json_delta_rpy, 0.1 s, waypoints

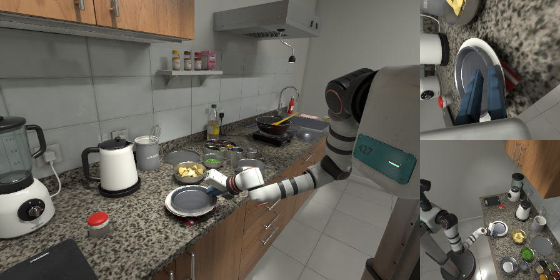R 372 -403 58, 58 -52 -63, -79 -15 -60, 14. Camera 436 310 543, -6 -94 -34, -100 5 3

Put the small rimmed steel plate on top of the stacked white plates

{"arm": {"position": {"x": -0.2, "y": 0.0, "z": 0.3}, "rotation": {"roll": 0.2, "pitch": -0.3, "yaw": 0.0}, "grip": 0.25}}
